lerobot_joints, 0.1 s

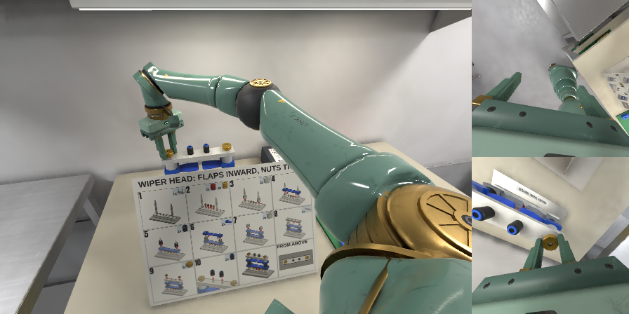R joints 99 33 -96 50 -119 109 157, 610 -329 207, 0 1 -100, -7 100 1, 29. L joints 145 52 -119 98 163 -123 84, 425 304 401, 0 0 -100, 0 -100 0, 110. Torso joints 394. Base. Head -49 35. Camera 106 -66 568, 54 -61 -58, -75 -66 0
{"right_j1.pos": 99.3, "right_j2.pos": 32.8, "right_j3.pos": -96.1, "right_j4.pos": 49.8, "right_j5.pos": -119.3, "right_j6.pos": 109.2, "right_j7.pos": 157.4, "right_grip.pos": 26, "left_j1.pos": 145.1, "left_j2.pos": 51.7, "left_j3.pos": -118.6, "left_j4.pos": 98.2, "left_j5.pos": 163.4, "left_j6.pos": -122.9, "left_j7.pos": 83.8, "left_grip.pos": 100, "t1.pos": 394.0, "forward.pos": 0.0, "left.pos": 0.0, "turn_left.pos": 0.0, "pan.pos": -48.7, "tilt.pos": 35.5}

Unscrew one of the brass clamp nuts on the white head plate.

{"right_j1.pos": 100.0, "right_j2.pos": 32.6, "right_j3.pos": -98.1, "right_j4.pos": 49.4, "right_j5.pos": -117.3, "right_j6.pos": 108.4, "right_j7.pos": 136.0, "right_grip.pos": 0, "left_j1.pos": 145.1, "left_j2.pos": 51.6, "left_j3.pos": -118.6, "left_j4.pos": 98.2, "left_j5.pos": 163.4, "left_j6.pos": -122.8, "left_j7.pos": 83.8, "left_grip.pos": 100, "t1.pos": 393.9, "forward.pos": 0.0, "left.pos": 0.0, "turn_left.pos": 0.0, "pan.pos": -48.6, "tilt.pos": 35.5}
